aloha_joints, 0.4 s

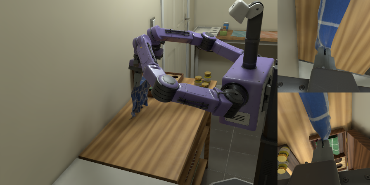R joints 112 3 93 57 -36 -130 4, 572 5 1060, 15 -8 -98, 98 14 14, 2. L joints 116 41 87 88 -31 -137 15, 541 228 1058, 11 16 -98, -98 -13 -14, 2. Torso joints 649. Base. Camera -166 1277 1642, 50 -74 -45, -85 -53 -7
[2.027, 0.721, 1.520, 1.530, -0.534, -2.389, 0.262, 0.02, 1.950, 0.051, 1.616, 0.996, -0.636, -2.275, 0.071, 0.02, 0.649, 0.000, 0.000, 0.000]

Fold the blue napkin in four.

[2.070, 0.853, 1.475, 1.831, -0.494, -2.339, 0.392, 0.00, 1.952, 0.229, 1.597, 1.398, -0.595, -2.223, 0.263, 0.00, 0.649, 0.000, 0.000, 0.000]
